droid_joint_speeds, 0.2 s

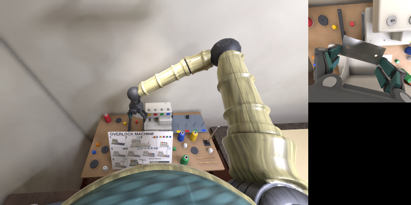R joints 104 26 56 111 93 59 -70, 647 -16 248, 0 1 -100, -50 -87 -1, 99. Torso joints 836. Base. Head -13 46. Camera 129 -18 926, 68 -16 -72, -22 -97 0

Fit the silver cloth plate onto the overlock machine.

[-0.03, 0.30, -0.21, 0.21, -0.25, -0.12, -0.66, 0.23, 0.000, 0.000, 0.000, 0.00, 0.00, 0.00]
